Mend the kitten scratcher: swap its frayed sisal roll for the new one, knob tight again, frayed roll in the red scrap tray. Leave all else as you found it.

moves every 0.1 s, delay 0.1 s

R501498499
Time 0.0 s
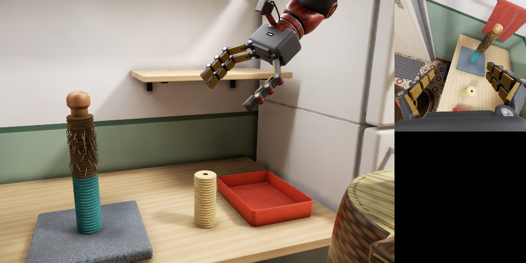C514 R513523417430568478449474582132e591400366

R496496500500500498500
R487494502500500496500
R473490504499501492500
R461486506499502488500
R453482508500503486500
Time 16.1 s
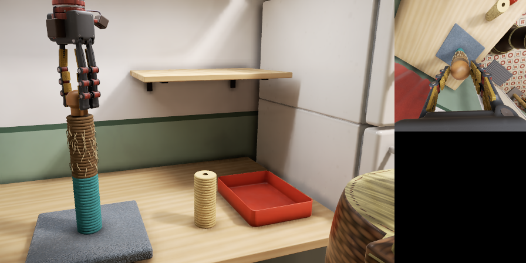C514 R434526427500600500579500438058e526426386

R502498499501557500500
R502498499500557500500
R502498499500556500500
R502498500500556500500
R501498499501556500500
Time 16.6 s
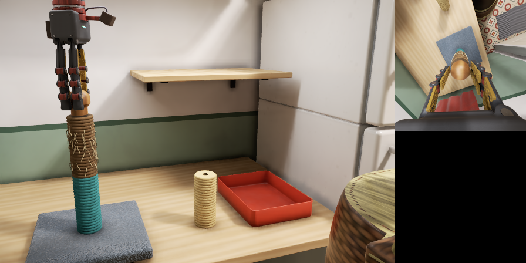C514 R434526428500600500488500401058e526427386

R501498499501556500500
R502498499500556500500
R502498499500557501500
R502497500500557501500
R502497499500556500500
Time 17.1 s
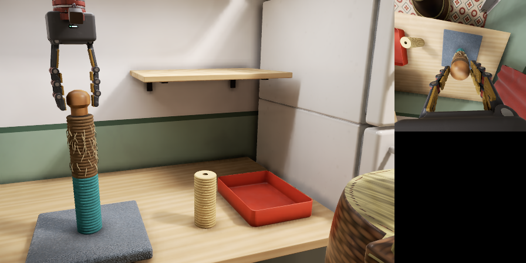C514 R434526428500600500409500459058e527427386

R502498499500556500500
R501499499501556500500
R501498499501556500500
R502498499500556500500
R502498499500557500500
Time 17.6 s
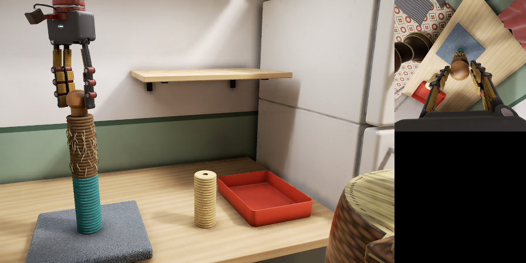C514 R434526428500600500417500556058e527426386

R502498499500557500480
R502498499501556500500
R502498499501552500500
R501498499500532501500
R501498499500507501500
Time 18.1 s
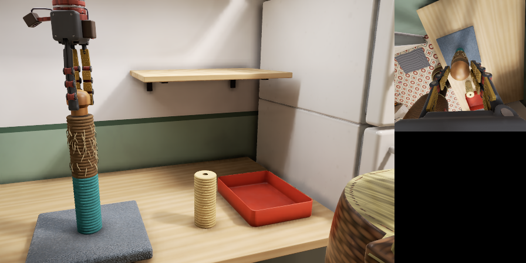C514 R434526428500600500504500600058e527426386

R502498500500479500500
R502498499500458500500
R502498500500447500500
R502498500500444500500
R502498500500444500500
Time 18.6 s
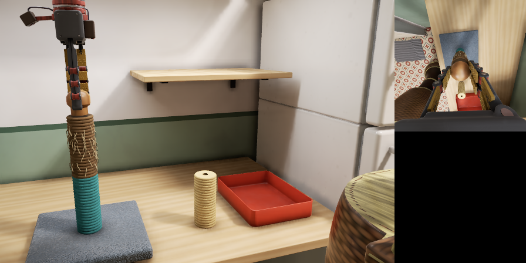C514 R434526427500600500464500593048e527426386

R502498500500444500500
R502498500500444500500
R502498500499443500500
R501498501499443500500
R501498501500444500500
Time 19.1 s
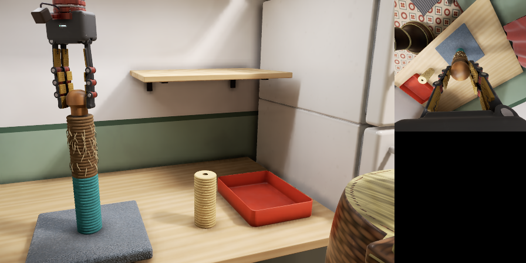C514 R434526427500600500402500518047e527426386

R501498501500444500500
R501498501500443500500
R501498500500443500500
R500498500500444500500
R500498500500444500500
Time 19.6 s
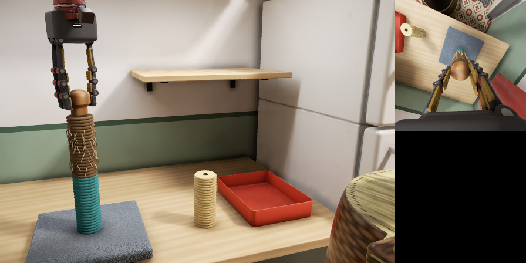C514 R434526427500600500434500425047e527427386

R500498500500444500500
R500498500500443500500
R500498500500443500500
R500498499500444500500
R500498499499444500500
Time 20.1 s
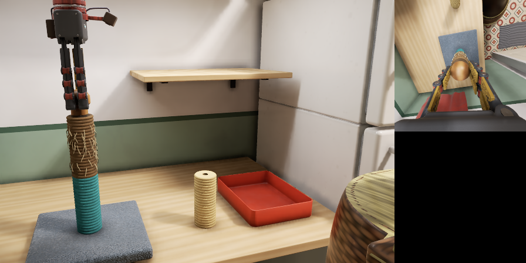C514 R434526428500600500530500405047e526427386

R500498499499444500500
R500498499499443500500
R501498499499443500500
R501498499499444500500
R501498499499444500500
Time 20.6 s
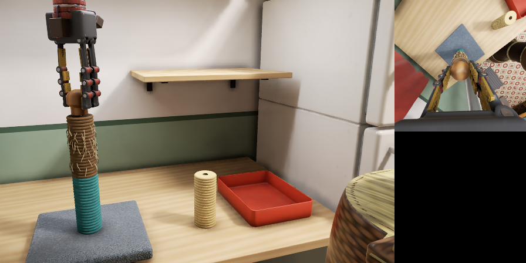C514 R434526428500600501597500476047e527427386

R501498499500443499511
R501498499500443499500
R502498499500448500500
R502498499500467500500
R502498499500487500500
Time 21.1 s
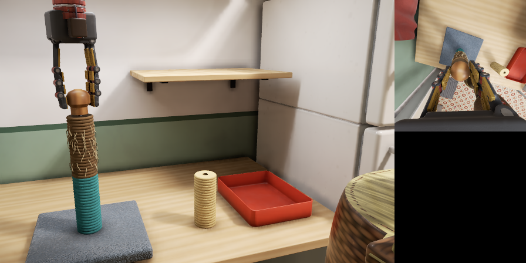C514 R434526428500600500572500569054e527427386

R502497499
hold
hold
hold
R502498499500523500500
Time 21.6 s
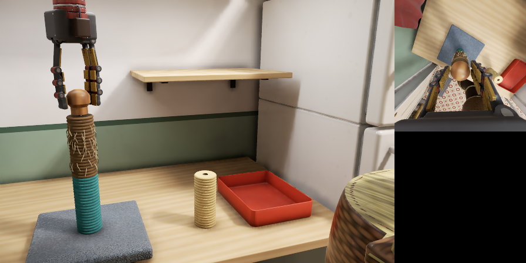C514 R434526428500600500564500577059e527426386

R502498499500546500500
R502498499500556500500
R501498499500556500500
R501498499500556500500
R502498499500556500500
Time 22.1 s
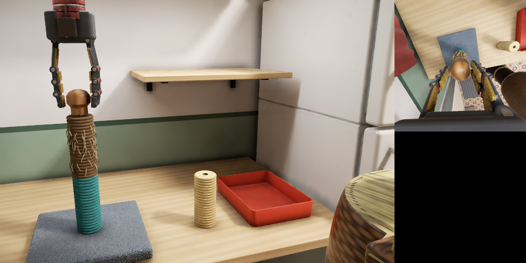C514 R434525428500600500600500505059e527427386

R502498499501556500500
R502498500501556500500
R502498499500557500500
R502498499500557500500
R502498499500556500500
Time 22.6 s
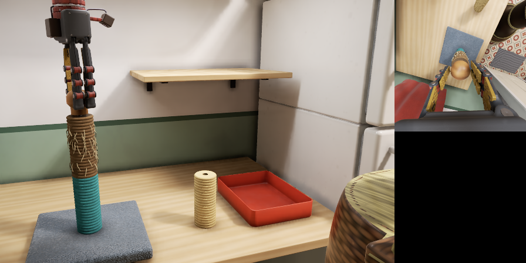C514 R434525428500600500556500417059e527427386

R502498499500556500500
R502498500500556500500
R502498500500556500500
R502498499500556500500
R502498499501557500500
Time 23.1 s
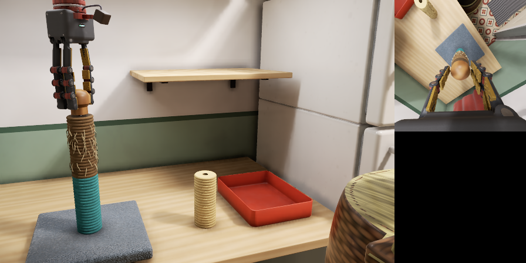C514 R434526428500600499458500409059e527427386

R502498499501557500500
R501498499500556500500
R502498499500556500500
R502498499500556500500
R502498499500556500500
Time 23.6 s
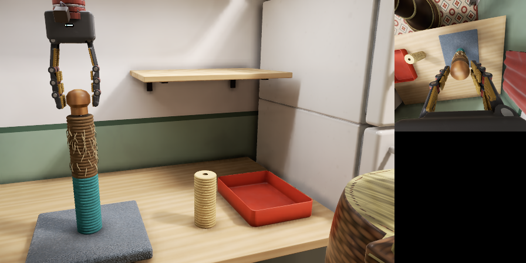C514 R434526428500600500401500489059e527427386

R502498499501556500500
R502498499501556500500
R501498499501557501500
R501498499500557501500
R502498499500556500480
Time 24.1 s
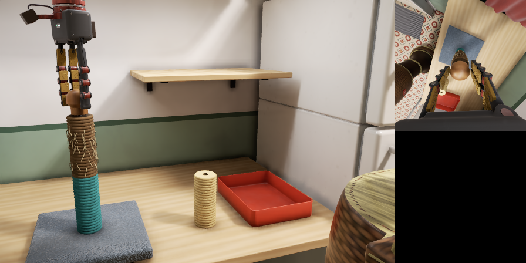C514 R434526428500600500439500579059e527427386

R502498500500556500500
R502498499501552500500
R502498499501532500500
R502498499500507500500
R501498499500479500500
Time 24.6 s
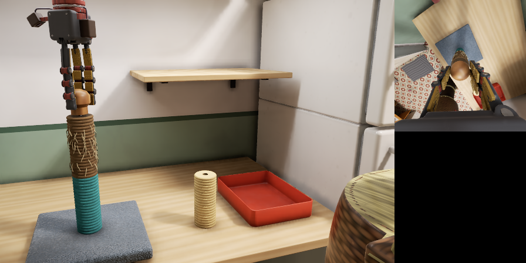C514 R434526428500600500513500599049e527427386

R501498500500458501500
R501498500499447501500
R501498500499444500500
R501498500500443500500
R501498500500443500500
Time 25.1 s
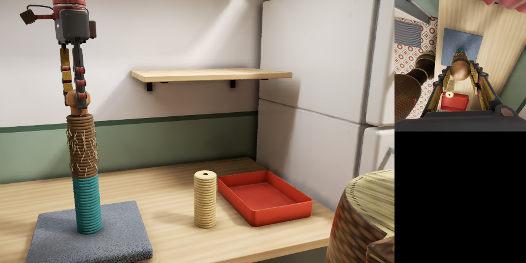C514 R434526427500600500438500578047e527427386

R501498500499443500500
R501498500499443500500
R501498500500443500500
R501498500500443500500
R501498500500443500500
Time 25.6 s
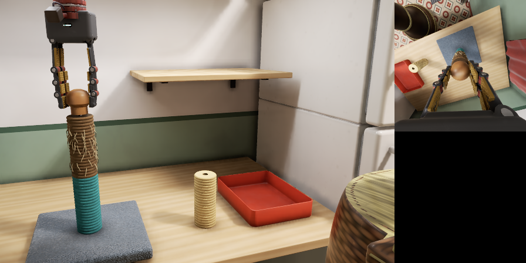C514 R434525428500600500401500488047e527427386

R501498500500443500500
R501498500500443500500
R501498499500443499500
R501498499500443499500
R501498499500443500500
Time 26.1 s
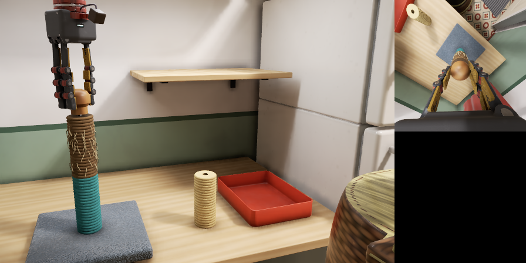C514 R434525428500600500459500409047e527427386

R501498499500443500500
R501498499500443500500
R501498499500444500500
R501498499500444500500
R501498499499444500500
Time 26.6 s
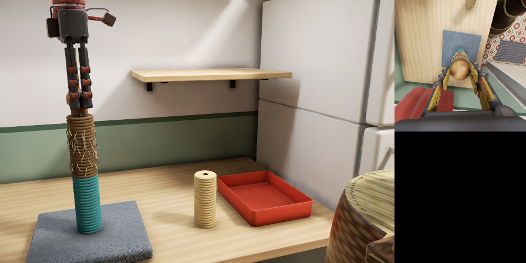C514 R434525428500600500557500418047e527427386

R501498499499443500500
R501498499499443500500
R501498499499444500500
R501498499500444500500
R501498499500444500511
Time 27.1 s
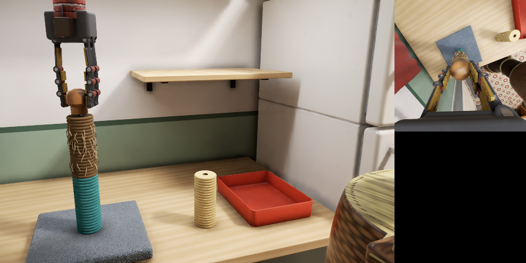C514 R434525428500600500600500506047e527427386

R502498499500443500500
R502498499500447500500
R502498499500466500500
R502498500
hold
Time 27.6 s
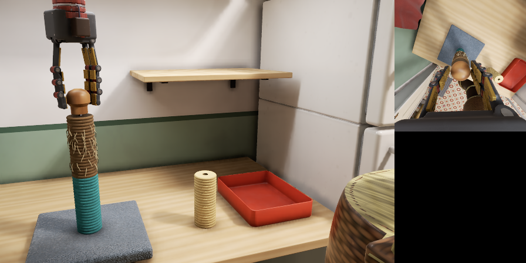C514 R434525427500600500564500577058e527427386

hold
hold
hold
R502498499500522500500
R502498499500544500500
R501498499500554500500
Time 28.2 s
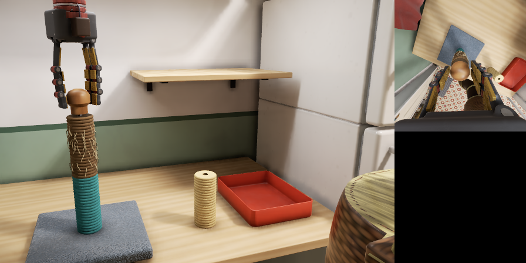C514 R434525428500600500572500569059e527427386

R501498499500555500500
R502498499500555500500
R502498499501555500500
R502498499501555500500
R502498499500555500500
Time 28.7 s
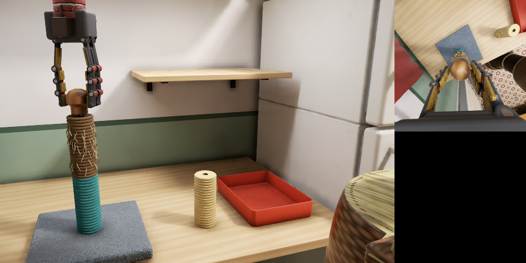C514 R434525428500600500597500477058e527427386

R502498499500555500500
R502498500500554500500
R501498499500554500500
R502498499500555500500
R502498499500555500500
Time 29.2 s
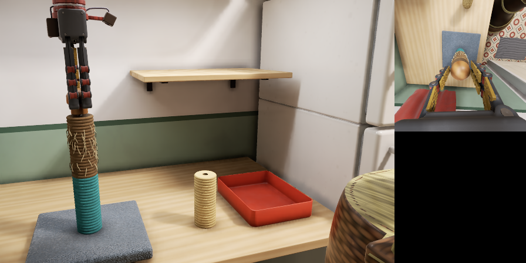C514 R434525428500600500534500406058e527427386

R502498499501555500500
R502498499501555500500
R501498499500555500500
R502498499500554500500
R502498500500554500500
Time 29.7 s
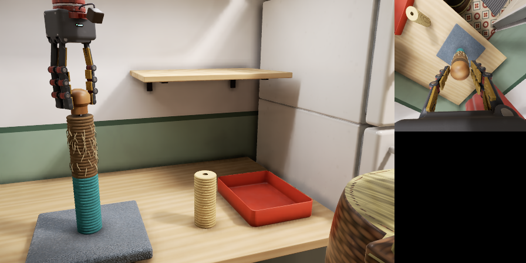C514 R434525427500600500439500421058e527427386

R502497499500555500500
R502497499500555500480
R501498499501555500500
R501498499501551500500
R502498499500531501500
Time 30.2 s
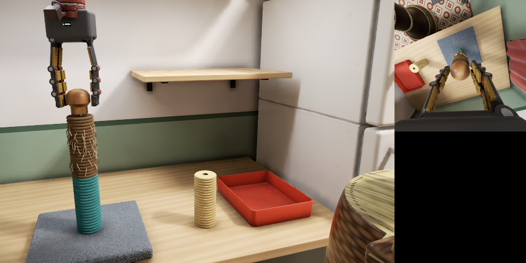C514 R434525428500600500400500508058e527427386

R502498499500506501500
R502498500500478500500
R501498500500458500500
R501498500500448500500
R501498500500444500500
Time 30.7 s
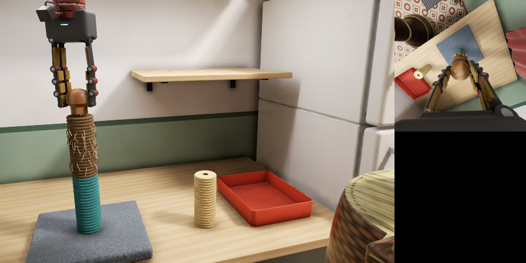C514 R434525427500600500400500506048e527427386

R501498500500443500500
R501498500500443500500
R501498500499444500500
R501498499499444500500
R501498499499443500500
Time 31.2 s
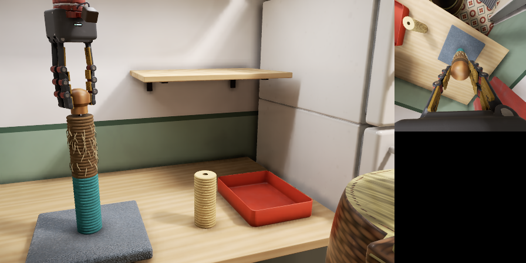C514 R434525428500600500442500418047e527427386

R501498499499443501500
R501498499499443500500
R501498499499443500500
R501498499499444500500
R501497499499444500500
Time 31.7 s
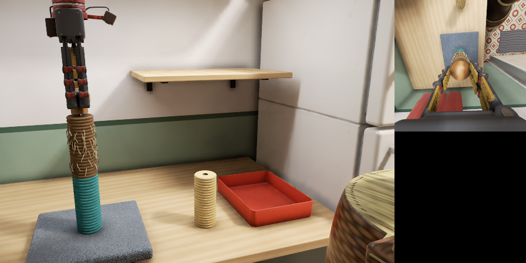C514 R434525428501600501540500408047e527427386

R501496499499444500500
R501496499499444500500
R501495499499444499500
R501495499499447499500
R502496499499466499500
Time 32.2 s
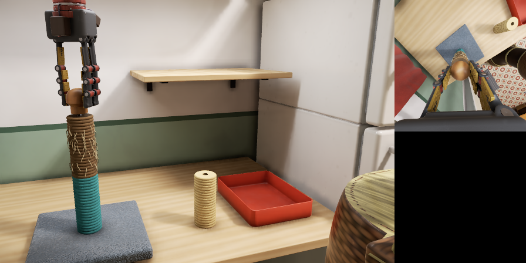C514 R434525428500600501599500485047e527427385

Re495501503
R502497499500498501500
hold
hold
hold
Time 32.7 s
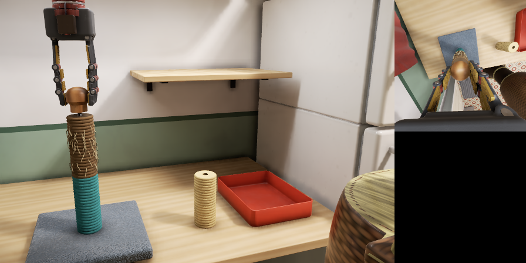C514 R434524428500600500599500516047e527426386

R502498499
R502496499
R502491499500501500500
R502483499500503500500
R503475499500507500500
R509475498500512500500
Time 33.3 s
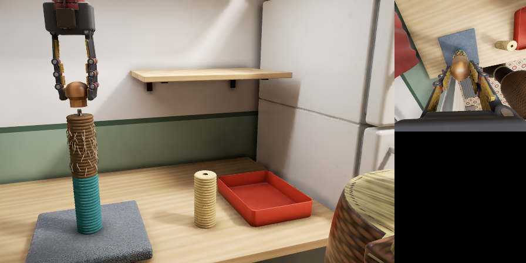C514 R434520427500600500599500513047e528425385

R519481496500516500500
R528489494500518500500
R532494493500519500500
R533499493500519500500
R532504493500519499500
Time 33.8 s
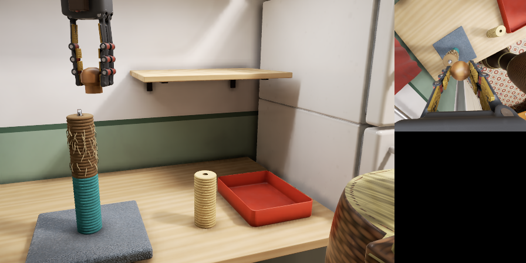C514 R445514425499600500598501482047e537417382

R529508494500519499500
R527513494499519499500
R525517495499519500500
R524521495500519500500
R523524495501519500500
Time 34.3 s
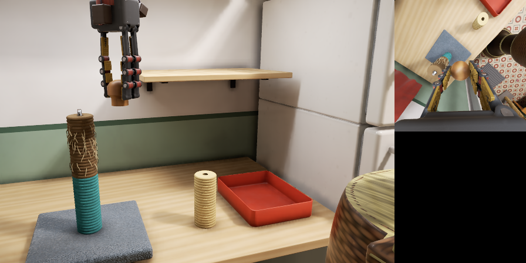C514 R459521423500600499586500449047e546412380

R522526494500519499500
R520526495500519500500
R520528495500519500500
R521527496500519500500
R522527495500519500500
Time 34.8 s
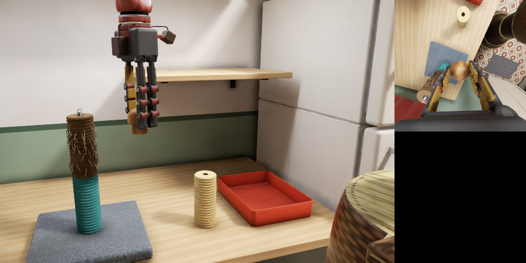C514 R469536421500600500563500423047e549412379

R521526495500519500500
R520527495500519500500
R520526496500519500500
R520527496500519500500
R520527495500519500500
